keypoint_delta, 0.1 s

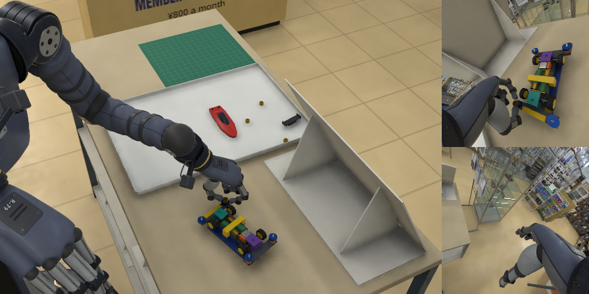R -190 542 341, 0 100 0, 90 0 -43, 96, tips 15 -12 123, 21 106 124, 4 106 125, -13 107 122, -28 104 102. L 14 978 810, 0 100 0, -100 0 -3, 5, tips 14 -32 106, 23 -60 108, 7 -45 69, -10 -42 63, -22 -41 57. Base. Camera 1010, 0 70 71, 100 0 0

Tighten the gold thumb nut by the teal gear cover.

R500500500t500500500 L500500500505500500496499500t506499500i495501500m500500499r500500500l500500500 B500500500
